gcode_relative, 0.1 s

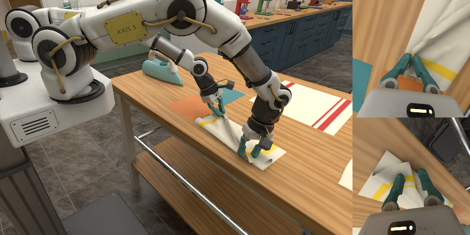R 409 -485 901, -13 9 -99, -81 57 16, 28. L 518 -289 907, 24 -44 -87, -97 -9 -22, 1. Camera -76 -713 1344, 55 63 -54, 75 -66 0

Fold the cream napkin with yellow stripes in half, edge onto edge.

T2 G91 G1 X0.0 Y0.0 Z0.0 A0.0 B0.0 C0.0 S0.0
